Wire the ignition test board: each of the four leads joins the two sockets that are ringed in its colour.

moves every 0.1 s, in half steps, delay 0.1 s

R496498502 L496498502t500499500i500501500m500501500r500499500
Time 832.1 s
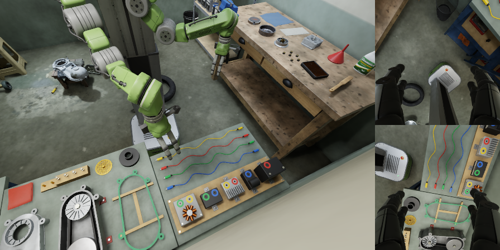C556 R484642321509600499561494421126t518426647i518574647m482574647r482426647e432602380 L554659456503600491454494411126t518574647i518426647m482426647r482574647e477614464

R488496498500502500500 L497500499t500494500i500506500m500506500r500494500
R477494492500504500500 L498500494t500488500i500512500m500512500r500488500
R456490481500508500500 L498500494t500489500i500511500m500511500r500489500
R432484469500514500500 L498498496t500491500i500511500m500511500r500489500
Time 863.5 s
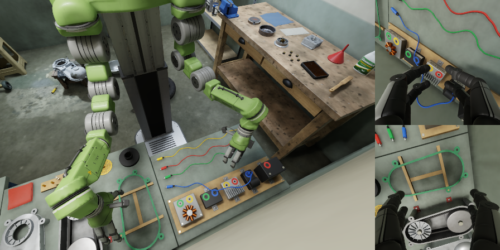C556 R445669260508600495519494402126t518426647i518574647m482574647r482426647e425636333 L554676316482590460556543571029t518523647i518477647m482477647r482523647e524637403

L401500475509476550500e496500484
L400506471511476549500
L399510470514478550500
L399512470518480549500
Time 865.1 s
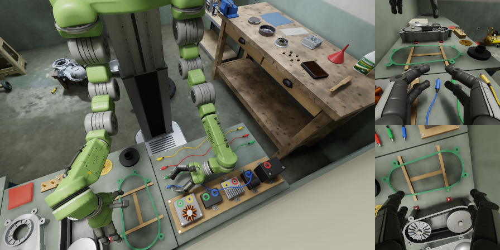C556 R444669260508600495519494402126t518426647i518574647m482574647r482426647e425636334 L493692295412541474472500596029t518523647i518477647m482477647r482523647e523639380

hold
hold
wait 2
L501506502t500496500i500504500m500504500r500495500
L499514503t500490497i500515495m500514495r500486495e500512496
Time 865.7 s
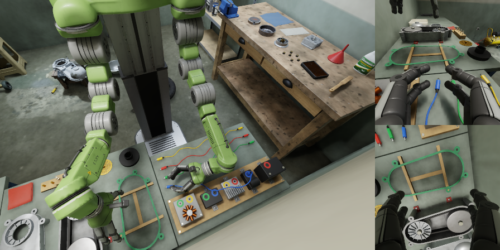C556 R444669260508600495519494402126t518426647i518574647m482574647r482426647e425636333 L493692295412541474472500596029t518523647i518477647m482477647r482523647e523639380

L498526501t500498500i500502500m500502500r500498500
L498532501t500494498i500509497m500508497r500492497
L498532501t500484494i500522490m500521491r500479491
L497530503t500502501i500497501m500497501r500503501
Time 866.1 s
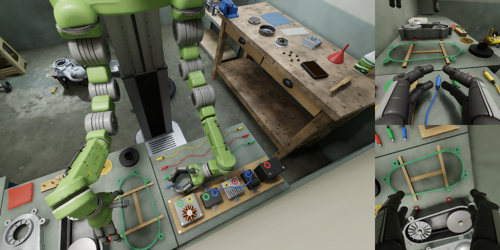C556 R444669260508600495519494402126t518426647i518574647m482574647r482426647e425636333 L492697295412541475472500596016t518517645i518485645m482484645r482516645e523642378

L499522503m500490504r500510504
L499512503
Lm500495502r500505502
L500500504
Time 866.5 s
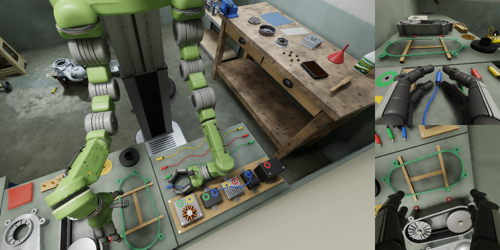C556 R444669260508600495519494402126t518426647i518574647m482574647r482426647e425636333 L492703295412540475472500596018t518518646i518484646m482483646r482517646e524644377

Lr500502501
Lt500498501i500502501m500502501r500499501
Lt500495500i500504500m500504500r500496500
Lt500495500m500505500r500496500
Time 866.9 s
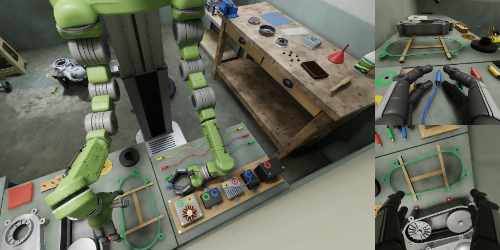C556 R444669260508600495519494402126t518426647i518574647m482574647r482426647e425636333 L492703295412541474472500596018t518518647i518483647m482483647r482517647e524644377

L499502503t500494500i500505500m500506500r500495500
Lt500495500i500505500m500505500r500495500
Lt500495500m500506500r500495500
Lt500494500i500505500m500506500r500494500
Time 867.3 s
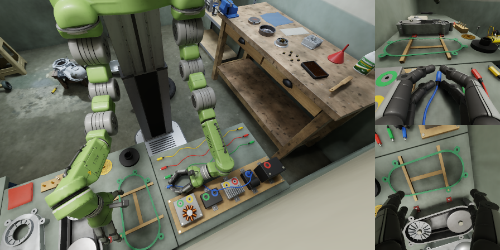C556 R444669260508600495519494402126t518426647i518574647m482574647r482426647e425636333 L492703295412540474472500596005t518510647i518489647m482488647r482513647e524644376

Lt500495500i500505500m500506500r500494500
Lt500496500i500505500m500503499r500496499
Lt500496498i500505498m500508497r500492497
Lt500484491i500522487m500525486r500475486
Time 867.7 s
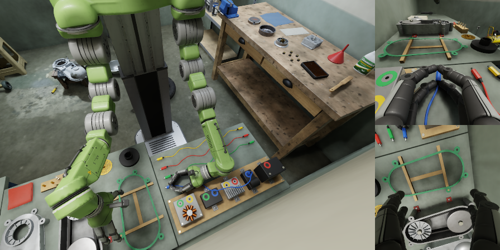C556 R444669260508600495519494402126t518426647i518574647m482574647r482426647e425636333 L492703295412540474472500596000t518506647i518492647m482492648r482512648e524643376

Lt500488494i500516492m500519491r500480491
Lt500478487i500531480m500533479r500465479
Lt500466475i500545462m500547460r500451460
Lt500465472i500547457m500549455r500449455
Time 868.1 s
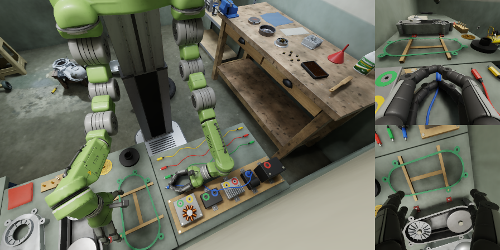C556 R444669260508600495519494402126t518426647i518574647m482574647r482426647e425636333 L492703295412540474472500596000t518503646i518494646m482494646r482511647e524643376

hold
hold
L500494504496500495500
L502486504491502489500e489512522
L504472505483504479500e485520536
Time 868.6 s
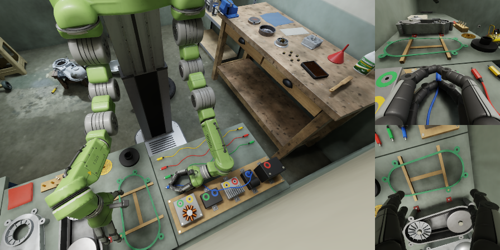C556 R444670260508600495519494402126t518426647i518574647m482574647r482426647e425636333 L492702295413542474472503596000t518502645i518494646m482494646r482510647e523644377

L506458509475506471500
L511450511469510465500
L515448511466514460500
L524450512468516457500
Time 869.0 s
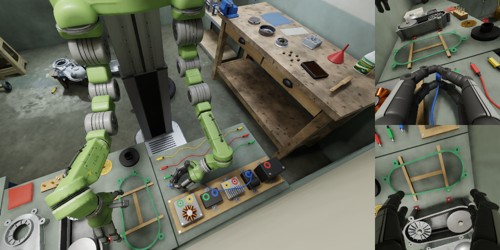C556 R444669260508600495519494402126t518426647i518574647m482574647r482426647e425636333 L495694296423556469481527594000t518502645i518494646m482494646r482510647e519647387

L531454511469518454500
L537458511470520454500
L542462513473520455500
L546466514475522454500
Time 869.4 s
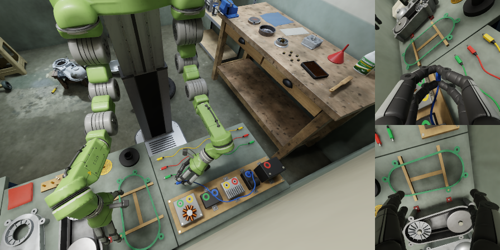C556 R444669260508600495519494402126t518426647i518574647m482574647r482426647e425636333 L502685298441572463508551586000t518502645i518494646m482494646r482510647e516646394

L548470511479524453500
L551474508483526453500
L552478505485526452500
L553482502485526452500
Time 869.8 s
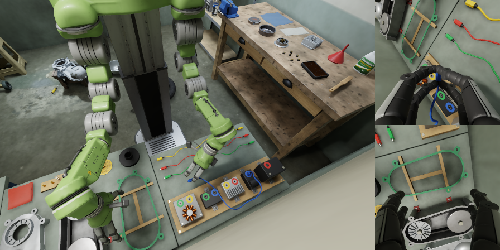C556 R444669260508600495519494402126t518426647i518574647m482574647r482426647e425636333 L514679300461583460541554573000t518502645i518494646m482494646r482510647e515645396

L553486498487528451500
L553490493491528452500
L549494489495528450500
L547500483498530451500
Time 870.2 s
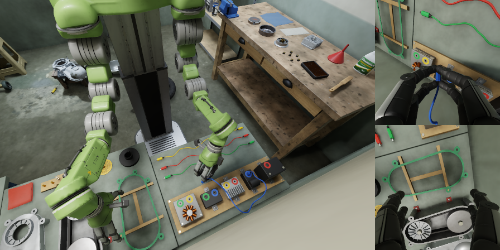C556 R444669260508600495519494402126t518426647i518574647m482574647r482426647e425636333 L526677298484590459573539557000t518502645i518494646m482494646r482510647e515646395

L543504478500530452500
L537506474502526456500
L528506474501522461500
L518506480501516471500
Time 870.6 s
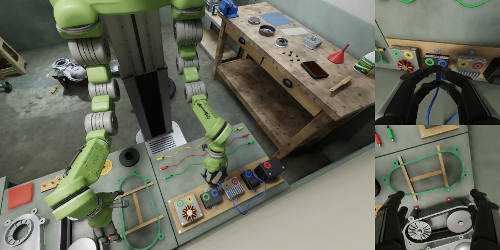C556 R444669260508600495519494402126t518426647i518574647m482574647r482426647e425636333 L536678293506592460592511539000t518502645i518494646m482494646r482510647e514646390

L510504487500510483500
L505500496499504492500
hold
hold
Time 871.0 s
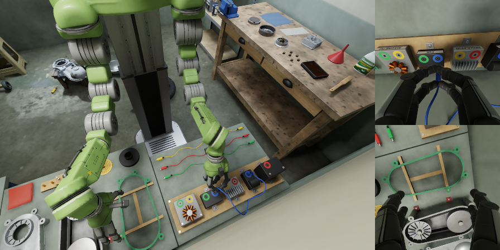C556 R444669260508600495519494402126t518426647i518574647m482574647r482426647e425636333 L538679290514591460595500533000t518502645i518494646m482494646r482510647e513647387

hold
L499506503
L500514504
L498526505
L498532505
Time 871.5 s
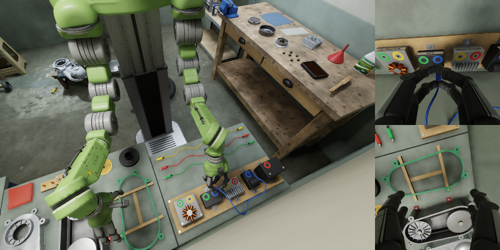C556 R444669260508600495519494402126t518426647i518574647m482574647r482426647e425636333 L538680290514591460595500533000t518502645i518494646m482494646r482510647e513648388

L498532505
L498526505
L500518504
L502514504
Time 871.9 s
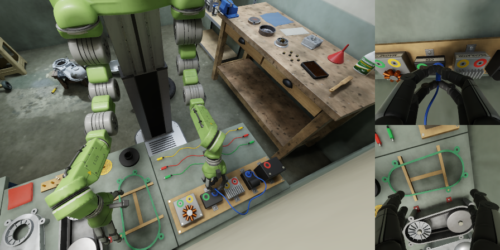C556 R444669260508600495519494402126t518426647i518574647m482574647r482426647e425636333 L537687291514591460594500533000t518502645i518494646m482494646r482510647e513650389

L501512502
L499512503
L500516504
L500520506
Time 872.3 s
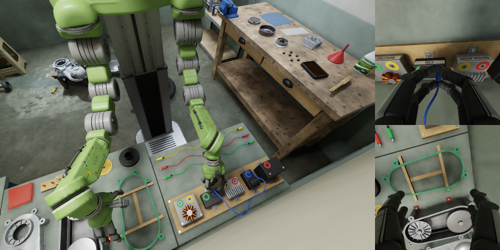C556 R444669260508600495519494402126t518426647i518574647m482574647r482426647e425636333 L537690291514590459594500533000t518502645i518494646m482494646r482510647e513651390

L500524506
L502528506
L502524504
L502524504
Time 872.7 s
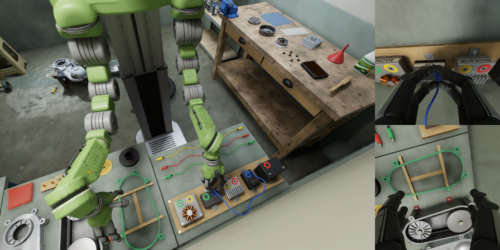C556 R444669260508600495519494402126t518426647i518574647m482574647r482426647e425636333 L537691291515590458594500533000t518502645i518494646m482494646r482510647e512652391

hold
hold
L502508504
L501494502
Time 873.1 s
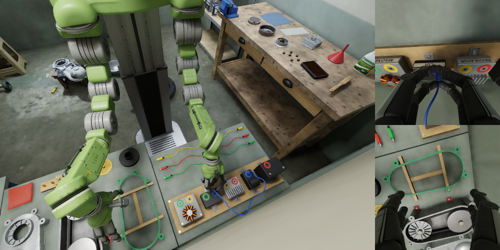C556 R444669260508600495519494402126t518426647i518574647m482574647r482426647e425636333 L537691291515589458594500533000t518502645i518494646m482494646r482510647e512653391

L501492502
hold
hold
L500500504
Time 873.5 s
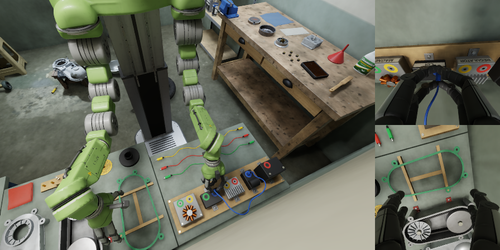C556 R445670260508600495519494402126t518426647i518574647m482574647r482426647e425636333 L537691291514591460595500533000t518502645i518494646m482494646r482510647e512652390

L500508504
L500514506
L500518506
L500516504
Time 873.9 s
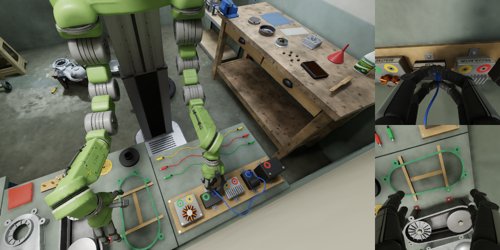C556 R444669260508600495519494402126t518426647i518574647m482574647r482426647e425636333 L537691291514590459594500533000t518502645i518494646m482494646r482510647e512652391

L500510504t500467474i500547458m500548456r500450456
L501504502t500476483i500537472m500538470r500459470
L501500502t500497496i500513492m500513491r500483491
Lt500512501i500493500m500492499r500504499
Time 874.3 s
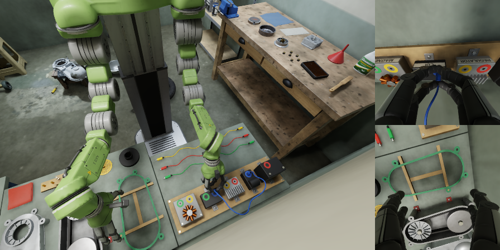C556 R444669260508600495519494402126t518426647i518574647m482574647r482426647e425636333 L537691291514590459594500533000t518502645i518494646m482494646r482510647e512652391

L499496503t500506501i500496501m500496500r500499500
L498488505t500508501i500490502m500491501r500505500
L496478510t500509501i500490502m500490502r500509501
L493470516500498504500i500492501m500492501
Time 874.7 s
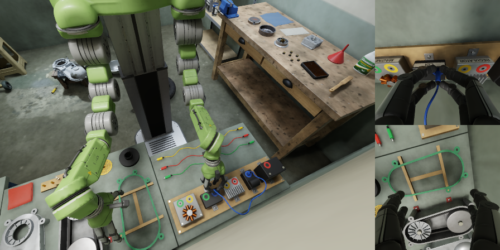C556 R445669260508600495519494402126t518426647i518574647m482574647r482426647e425636333 L537690291514590460594500533006t518512646i518489646m482488646r482512646e512652390

L491464521497494510500t500502500i500497500m500498500r500503500
L486466525497486520500t500505500i500494500m500495500r500504500
L483470526495480530500
L476476527494474539500
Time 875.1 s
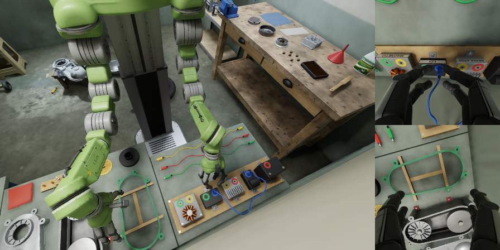C556 R444669260508600495519494402126t518426647i518574647m482574647r482426647e425636333 L534683295509591459592508538021t518519646i518481647m482481647r482520647e512650393

L470482527495468547500r500502500
L463488526499466550500
L460490523501468551500
L458494519504468552500
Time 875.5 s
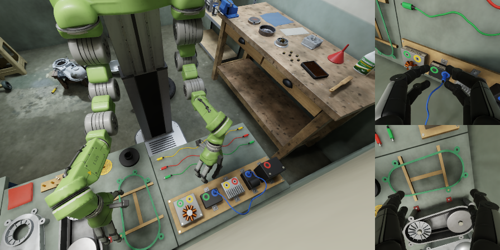C556 R444669260508600495519494402126t518426647i518574647m482574647r482426647e425636333 L527679300489589456574537556030t518523647i518477647m482477647r482523647e513649399

L456496518506468552500
L453500517510470552500e501504513
L452502515513472553500
L451508511515474552500
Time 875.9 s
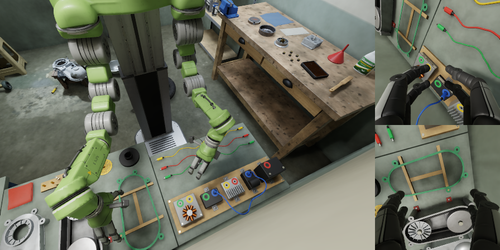C556 R444669260508600495519494402126t518426647i518574647m482574647r482426647e425636333 L517678304467583454540556572030t518523647i518477647m482477647r482523647e514649403

L452510509517474552500
L454514510518474551500
L454516510522476549500
L456520509525480550500
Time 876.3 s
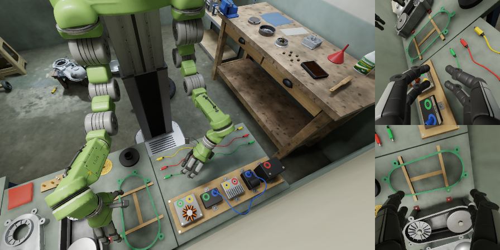C556 R444669260508600495519494402126t518426647i518574647m482574647r482426647e425636333 L506680306446571455502554584030t518523647i518477647m482477647r482523647e513649406

L460526508527482550500
L464530506528482549500
L468532506530484548500
L473530507529488544500
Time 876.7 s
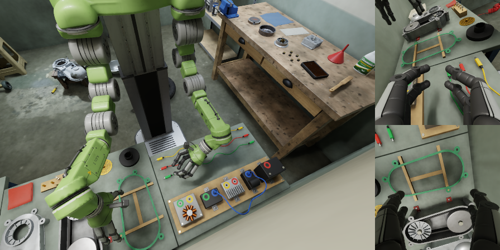C556 R444669260508600495519494402126t518426647i518574647m482574647r482426647e425636333 L496686307429557459472531591030t518523647i518477647m482477647r482523647e514650405

L478528505526490537500
L486522503518492527500
L491514504511496517500
hold
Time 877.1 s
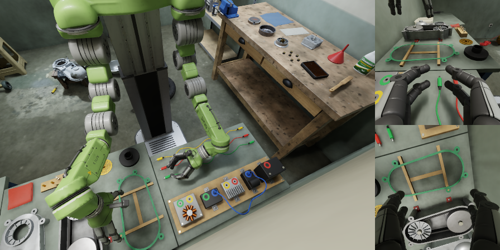C556 R444669260508600495519494402126t518426647i518574647m482574647r482426647e425636333 L491691308418542462460504592030t518523647i518477647m482477647r482523647e515652403

L499500503501500502500
hold
hold
L499506503t500497500i500504500m500503500r500497500
